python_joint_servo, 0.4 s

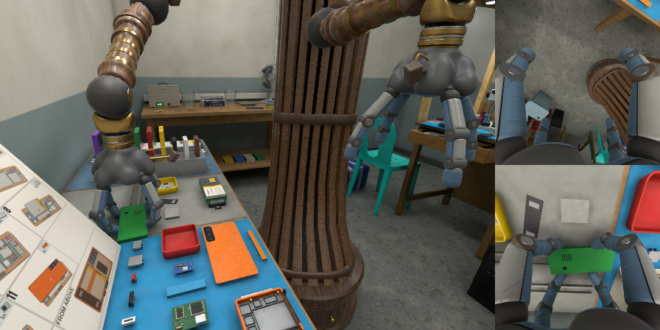R joints 79 57 -116 74 61 -60 33, 536 -570 18, 0 0 -100, 92 -39 0, 81, tips 0 -50 178, 50 -2 178, -2 51 178, -52 3 178. L joints -80 46 89 99 -46 -97 74, 587 16 214, 0 0 -100, 0 -100 0, 195, tips 0 110 179, 110 0 179, 0 -110 179, -110 0 179. Torso joints 611. Base. Camera 1037 -287 362, -93 -1 -37, -2 100 2
right.servo_j([1.377, 1.002, -2.026, 1.286, 1.067, -1.041, 0.582])
right.gripper.move(0.081)
right.move_thumb(0.000, -0.050, 0.178)
right.move_index(0.050, -0.002, 0.178)
right.move_middle(-0.002, 0.051, 0.178)
right.move_ring(-0.052, 0.003, 0.178)
left.servo_j([-1.390, 0.794, 1.547, 1.732, -0.801, -1.699, 1.291])
left.gripper.move(0.195)
left.move_thumb(0.000, 0.110, 0.179)
left.move_index(0.110, 0.000, 0.179)
left.move_middle(0.000, -0.110, 0.179)
left.move_ring(-0.110, 0.000, 0.179)
torso.move(0.611)
base.move(0.000, 0.000, 0.000)

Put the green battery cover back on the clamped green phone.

right.servo_j([1.389, 1.014, -2.024, 1.317, 1.065, -1.058, 0.594])
right.gripper.move(0.066)
right.move_thumb(0.000, -0.042, 0.176)
right.move_index(0.040, 0.003, 0.175)
right.move_middle(0.003, 0.040, 0.175)
right.move_ring(-0.038, -0.004, 0.174)
